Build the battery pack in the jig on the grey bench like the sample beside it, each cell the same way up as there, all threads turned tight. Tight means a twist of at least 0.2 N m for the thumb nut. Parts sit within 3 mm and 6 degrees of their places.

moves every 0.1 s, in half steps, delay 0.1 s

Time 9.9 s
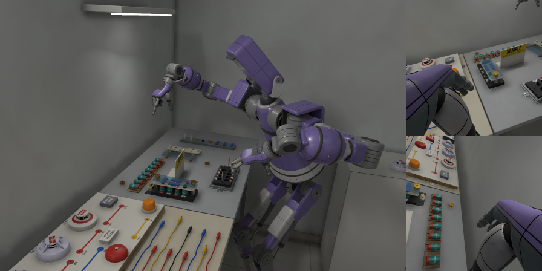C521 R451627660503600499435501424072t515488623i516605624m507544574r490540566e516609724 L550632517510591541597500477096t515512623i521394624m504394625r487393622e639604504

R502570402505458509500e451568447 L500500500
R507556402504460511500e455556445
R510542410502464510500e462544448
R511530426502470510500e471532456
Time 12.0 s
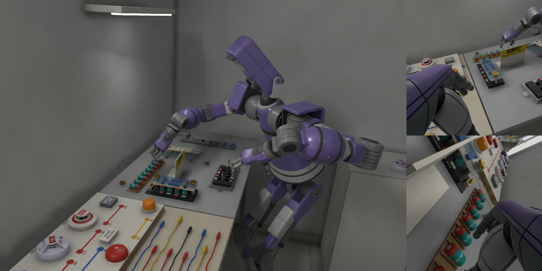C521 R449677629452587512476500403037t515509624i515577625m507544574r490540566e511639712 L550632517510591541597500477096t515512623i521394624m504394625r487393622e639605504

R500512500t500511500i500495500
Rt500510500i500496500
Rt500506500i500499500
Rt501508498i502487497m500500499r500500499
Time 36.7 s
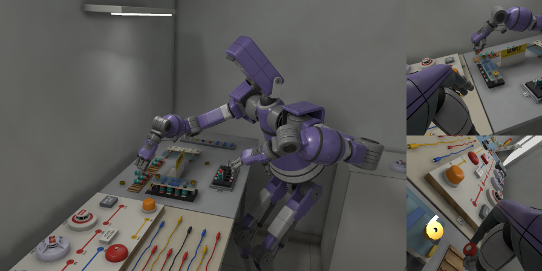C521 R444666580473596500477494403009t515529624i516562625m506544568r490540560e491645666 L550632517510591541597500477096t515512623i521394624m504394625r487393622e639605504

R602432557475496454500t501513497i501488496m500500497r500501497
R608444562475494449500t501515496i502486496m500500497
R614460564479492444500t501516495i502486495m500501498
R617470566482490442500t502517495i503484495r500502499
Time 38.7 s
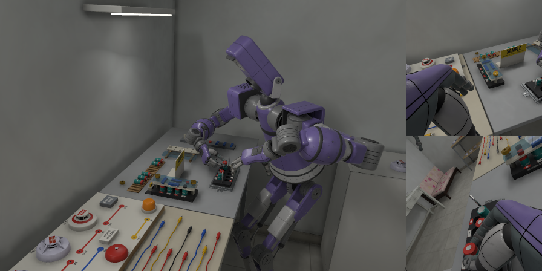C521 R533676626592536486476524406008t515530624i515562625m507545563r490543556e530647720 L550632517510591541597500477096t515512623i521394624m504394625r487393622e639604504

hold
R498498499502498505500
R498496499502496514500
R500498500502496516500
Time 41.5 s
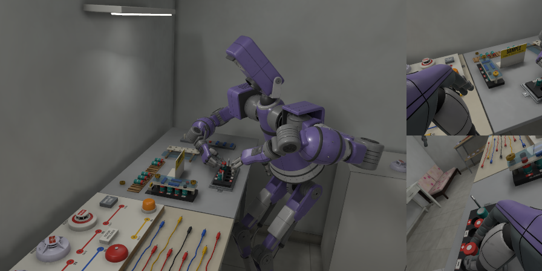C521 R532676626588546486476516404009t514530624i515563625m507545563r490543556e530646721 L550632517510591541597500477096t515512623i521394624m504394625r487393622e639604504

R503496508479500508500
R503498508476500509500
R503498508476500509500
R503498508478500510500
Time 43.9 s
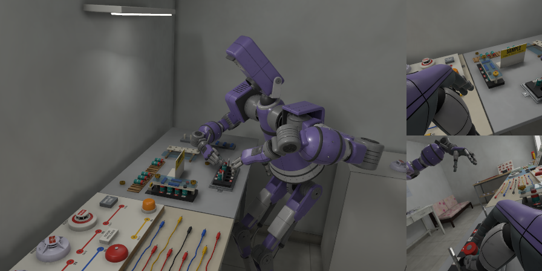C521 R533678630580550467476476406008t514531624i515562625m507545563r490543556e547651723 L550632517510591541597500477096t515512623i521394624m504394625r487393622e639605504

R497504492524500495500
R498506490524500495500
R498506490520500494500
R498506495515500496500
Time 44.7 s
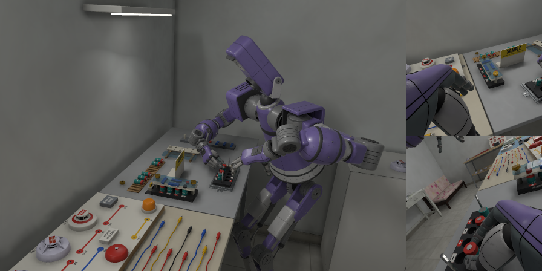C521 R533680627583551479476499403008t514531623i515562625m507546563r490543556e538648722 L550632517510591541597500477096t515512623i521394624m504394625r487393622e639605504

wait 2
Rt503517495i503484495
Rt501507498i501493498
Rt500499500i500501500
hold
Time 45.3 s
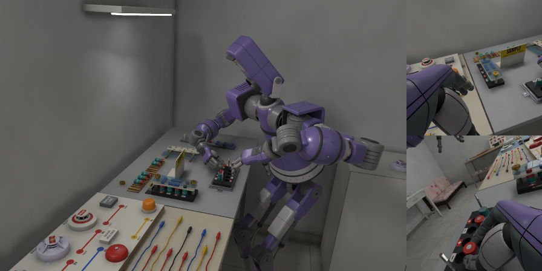C521 R533681627583552479476498403009t515530624i515563626m507546563r490543556e538648722 L550632517510591541597500477096t515512623i521394624m504394625r487393622e639604504

Rt500498500i500501500
Rt500498500i500502500
Rt500498500i500502500
Rt500498500
Rt500499500i500502500m500499504r500499503
R500492500m500499506r500497506
R500482500m500500506r500498508
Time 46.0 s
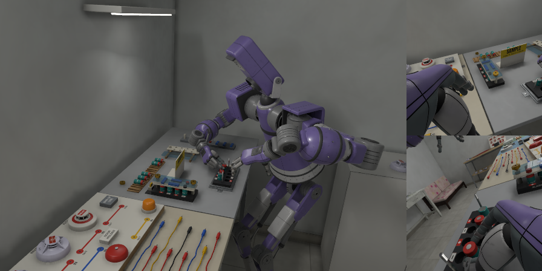C521 R533681627583552479476498403014t515527624i515567626m507545564r490543556e538648722 L550632517510591541597500477096t515512623i521394624m504394625r487393622e639605504

R500476500t500499501m500500503r500498506
R500476500m500500502r500500504
R493464501498500505500m500500502
R481446503495500511500r500500502
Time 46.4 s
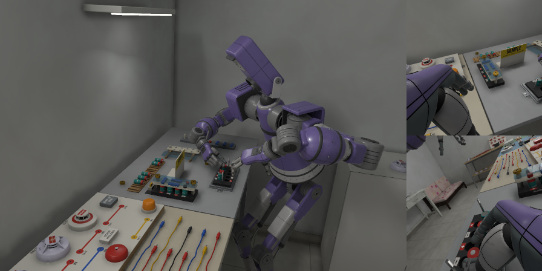C521 R533676628583552479476498403015t515526624i515568626m507545569r490540564e537646723 L550632517510591541597500477096t515512623i521394624m504394625r487393622e639604504

R455432508492502527500m499500502
R426426513487504543500m499500502
R403432516485506553500
R391446519487508553500m500500502
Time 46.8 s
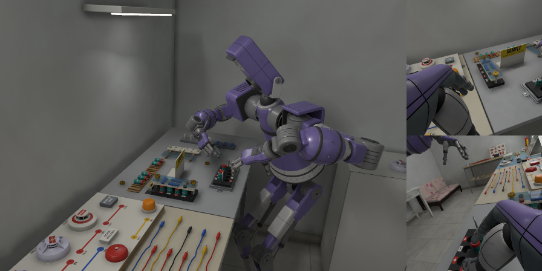C521 R523663629571565474476488404015t515526625i515568626m506544572r490540566e535640726 L550632517510591541597500477096t515512623i521394624m504394625r487393622e639604504

R383462522491508549500
R378470522496508542500
R375480520502508534500m500499501
R375490518506508527500
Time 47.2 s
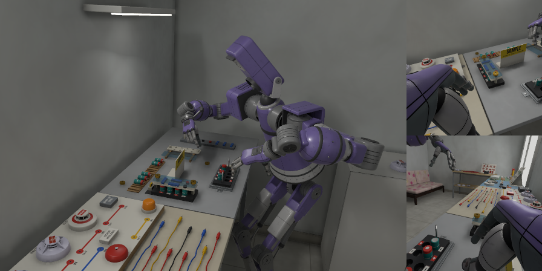C521 R497655633542584466478473406015t515526625i516568626m506544573r490540566e529638725 L550632517510591541597500477096t515512623i521394624m504394625r487393622e639605504

R385500516510506518500
R393508518515504511500e440490467
R396518517517504506500e438528443
R390534514521502498500e427542419
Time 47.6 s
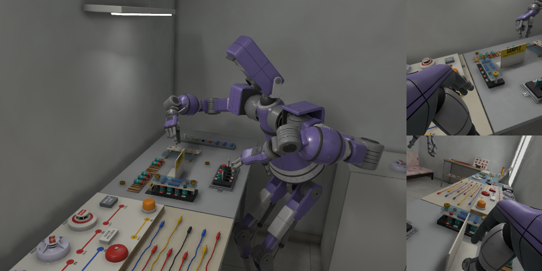C521 R472654637528591470478476405015t515526625i516568626m506543574r490540566e517631720 L550632517510591541597500477096t515512623i521394624m504394625r487393622e639604504

R388552511526500492500
R402572508525500489500
R425584506523500488500
R456582504515500491500
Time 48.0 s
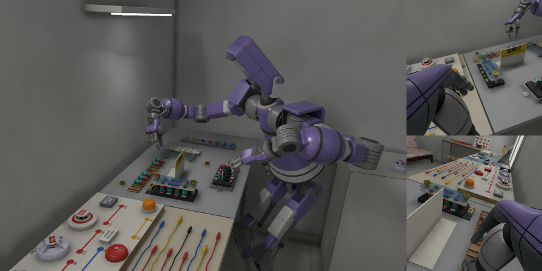C521 R449664640533593484477492403015t515526625i516568626m506543574r490540566e501638702 L550632517510591541597500477096t515512623i521394624m504394625r487393622e639604504

R481568503508500497500
R496546500
R500526500
hold
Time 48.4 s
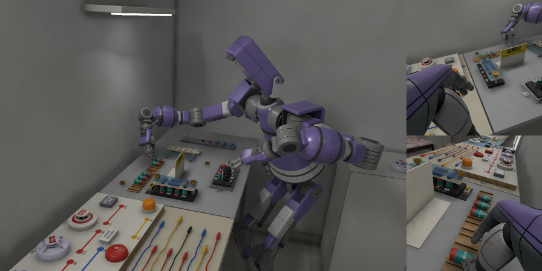C521 R443678641536593491477500403015t515526625i516568626m506543574r490540566e497641693 L550632517510591541597500477096t515512623i521394624m504394625r487393622e639604504

R501504498
hold
hold
R500512500500498500500
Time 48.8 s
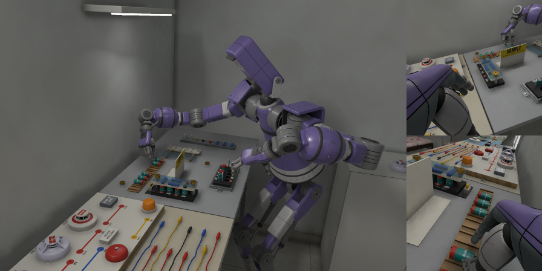C521 R443679640536593491476500403015t515526625i516568626m506543574r490540566e498641693 L550632517510591541597500477096t515512623i521394624m504394625r487393622e639604504

R503526499
R503530499500498500500
R500528500
R498520499
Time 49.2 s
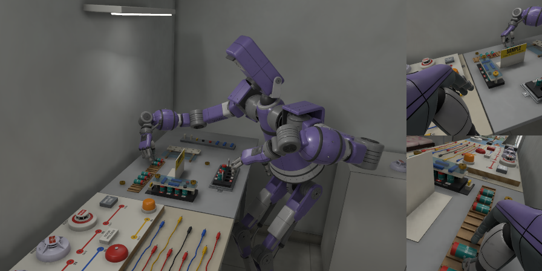C521 R444684640536593492478500403015t515526625i516568626m506543574r490540566e498643692 L550632517510591541597500477096t515512623i521394624m504394625r487393622e639604504

R500514500
hold
hold
hold
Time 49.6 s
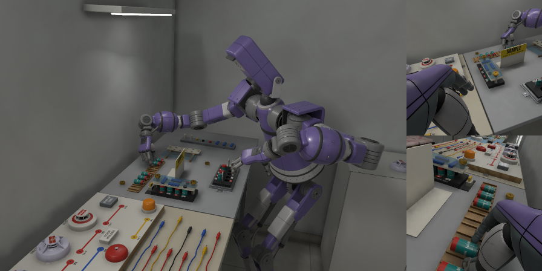C521 R444687640536593491478500403014t515526625i516568626m506543574r490540566e498644691 L550632517510591541597500477096t515512623i521394624m504394625r487393622e639604504

Rt501506500i500495500
hold
Rt500506500i499499500
Rt500504498i500494498
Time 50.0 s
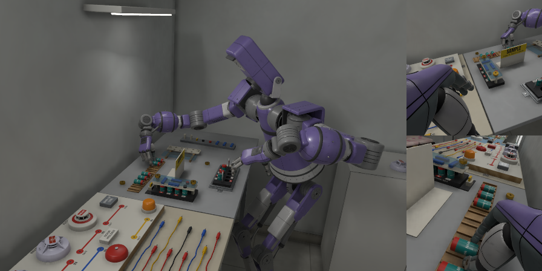C521 R444687640536593492478500403011t515529625i515567626m506543574r490540566e498643692 L550632517510591541597500477096t515512623i521394624m504394625r487393622e639604504

R500502500t500507497i501491497m500500498r500500498
Rt500507498i501489498m500500497r500500497
R500494500t500508498m500500497
R500480500t500509498i501490498m500500497r500500497
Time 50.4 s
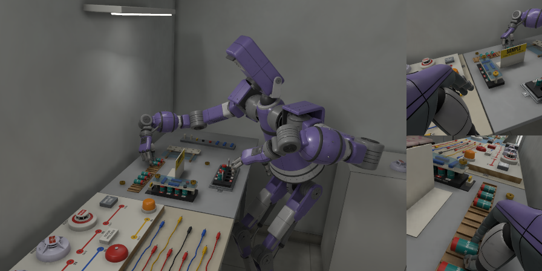C521 R444687640536593491478500403008t515531624i515564625m506543573r490540564e498643692 L550632517510591541597500477096t515512623i521394624m504394625r487393622e639604504

R502464501501498503500t501510498i502489497m500500497
R504448500501498507500t501512497i502488496m500500497r500500497
R510428502504492521500t501510498i502490497m500500497r500500497
R523414504506484540500t501511497m500500497
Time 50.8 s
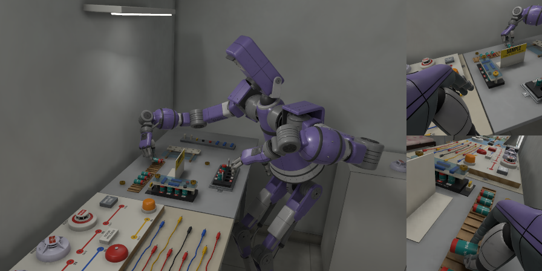C521 R444680640534594493479500402007t515531624i515563626m506543569r490540561e498641694 L550632517510591541597500477096t515512623i521394624m504394625r487393622e639604504

R534408507508478554500t501513496i502488496m500500497r500501497e535458579
R544416509508474561500t502515495i502486495m500500497
R548426511502470558500t502517495i502484495
R553432515499466556500t502518494i503482494m500501498r500501499
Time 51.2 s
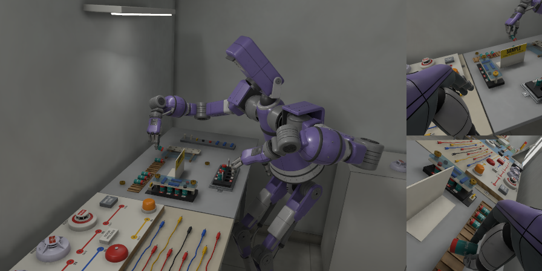C521 R449662642498600500493500400007t515531624i516563625m506544565r490541558e505633709 L550632517510591541597500477096t515512623i521394624m504394625r487393622e639605504

R552442517497464547500t502519493i503481493
R550452511495462531500t502520493i503480493m500501499r500501499e549432551
R544460509496464518500r500501499e530496520
R538472513498468510500e518536504
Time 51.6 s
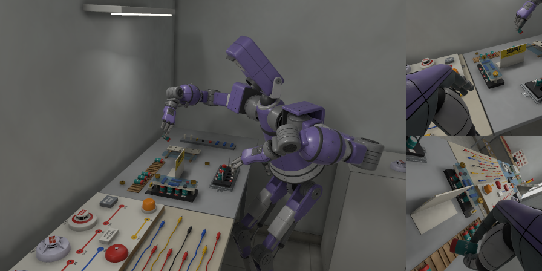C521 R459649645465593493519500402007t515532624i516563625m506545563r490542557e517618724 L550632517510591541597500477096t515512623i521394624m504394625r487393622e639605504

R529490513499474502500e511532500
R520498509499482497500e504514500
R509502504500492496500
hold
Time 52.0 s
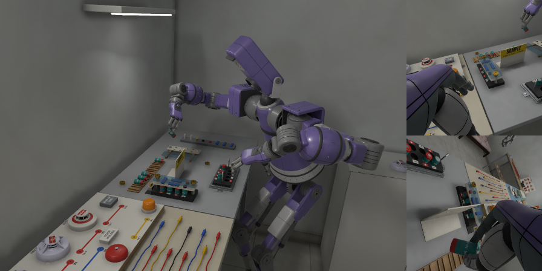C521 R465645647462591485537500407007t515532624i516563625m506545563r490543556e520623725 L550632517510591541597500477096t515512623i521394624m504394625r487393622e639605504

hold
hold
B499502500
B497507500
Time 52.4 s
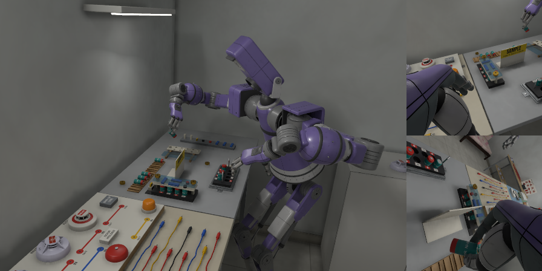C521 R466645647464592485538500408007t515532624i516563625m506545563r490543556e519623725 L550632517510591541597500477096t515512623i521394624m504394625r487393622e639605504

B494513500
B491518499
B489523499
B487527499
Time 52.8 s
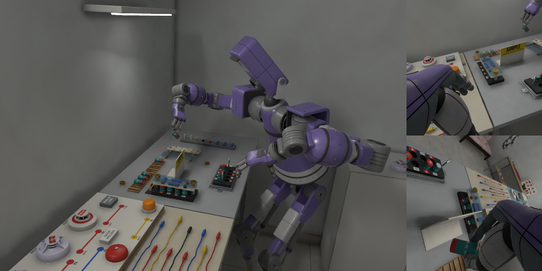C521 R471645643464592485538500407007t515532624i516563625m506545563r490543556e524623722 L555632513510591541597500477096t515512623i521394624m504394625r487393622e643605500

Rt502514496i501485495 B485531500
Rt502508498i500491497 B484533500
B482536499
B482537499
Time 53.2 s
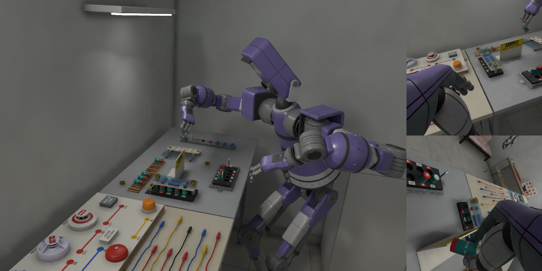C521 R483645634464592485538500407008t516531624i515563625m506545563r490543556e535623713 L567632504510591541597500477096t515512623i521394624m504394625r487393622e654605492

B482537499
B483536499
B483536499
B484533499
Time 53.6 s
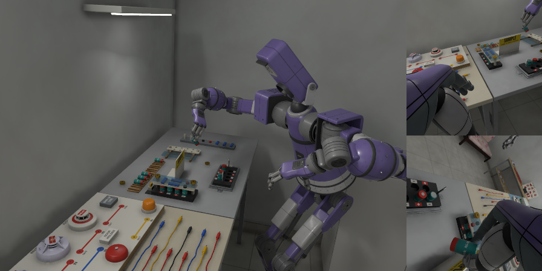C521 R497645624464592485538500407008t516531624i515564625m506545563r490543556e549623703 L580632494510591541597500476096t515512623i521394624m504394625r487393622e667605481

B485530500
Rt499509498 B487526500
B489523500
B492517499
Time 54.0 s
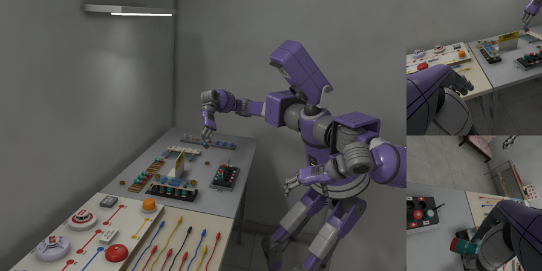C521 R508645616463592485537500407008t516531625i515563625m506545563r490543556e561623694 L591632485510591541597500476096t515512623i521394624m504394625r487393622e679605472

B494513499
B497507500
hold
hold
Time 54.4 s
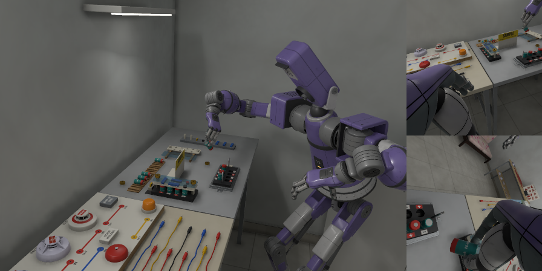C521 R512645613463592485537500407008t515531625i515563625m506545563r490543556e566623690 L595632482510591541597500476096t515512623i521394624m504394625r487393622e684605468

hold
hold
hold
hold
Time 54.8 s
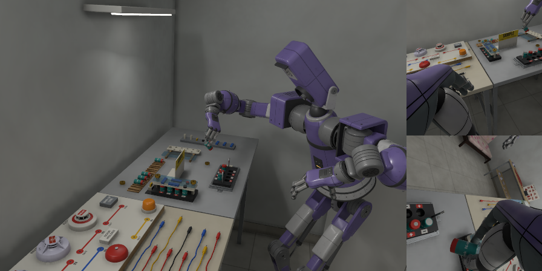C521 R512645613464592485537500407008t515531625i515563625m506545563r490543556e566623690 L595632482510591541597500476096t515512623i521394624m504394625r487393622e684605468

hold
R505498502500496509500
R512496503500488520500
R524502506498478534500
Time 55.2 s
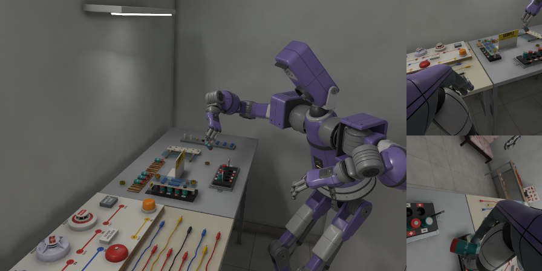C521 R512645613460590484539502408008t515531625i515563625m506545563r490543556e567624690 L595632482510591541597500476096t515512623i521394624m504394625r487393622e684605468

R532512512494470543500
R540526518485460548500
R543538522478452545500t501512496i502489497
R546554525468446527500t501514495i502487496
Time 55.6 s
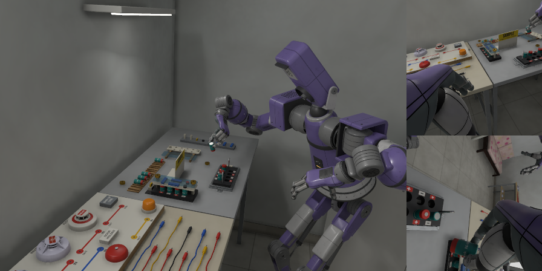C521 R518648615440572465559510420008t515531625i515563625m506545563r490543556e577645687 L595632482510591541597500476096t515512623i521394624m504394625r487393622e684605468

R547566528463442505500t501516495i502485496
R541576525466446483500t502517495i503483495
R533582519474454466500t501519494i503481494e497498501
R521576512485470469500t502520493i504480492e490482513
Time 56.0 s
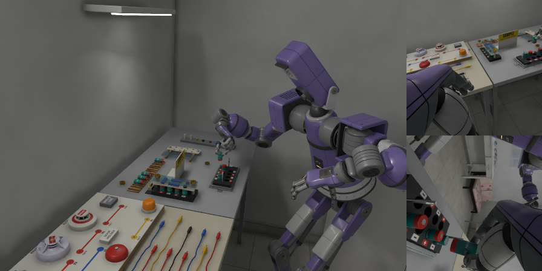C521 R528662619461558429585492447007t515532624i516563626m506545563r490543556e590660680 L595632482510591541597500476096t515512623i521394624m504394625r487393622e684605468

R510562507496486480500e491488509
R504544502500494491500i503480493e497500501
R500530500t502517495i501483495e500504496
R500514500t502515495i501485495r500501500e502502496
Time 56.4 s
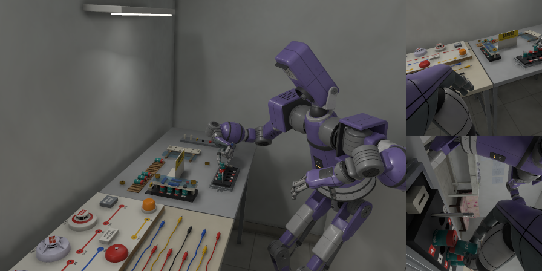C521 R531674620476558422588479457007t515532624i516563625m506545563r490543556e589658681 L595632482510591541597500476096t515512623i521394624m504394625r487393622e684605468

R500504500t501509498i501491498m500501499e502500501
Ri501491497
hold
hold
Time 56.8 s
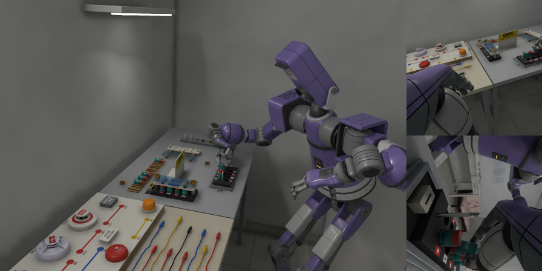C521 R531675620476559423588479457008t515531625i516563626m506546562r490544556e589658681 L595632482510591541597500476096t515512623i521394624m504394625r487393622e684605468

hold
R500502500498500499500
R500506500496502500500
R500506500496502500500
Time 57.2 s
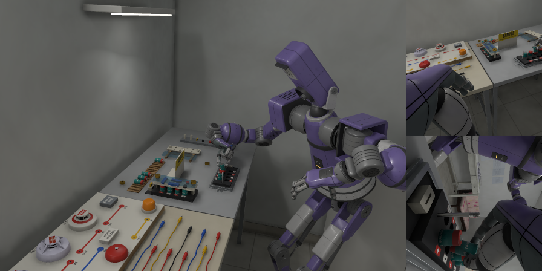C521 R531675620476558422588479457009t515531625i515563625m506546562r490544556e589658681 L595632482510591541597500476096t515512623i521394624m504394625r487393622e684605468

R500506500
R498506499
hold
R497504501
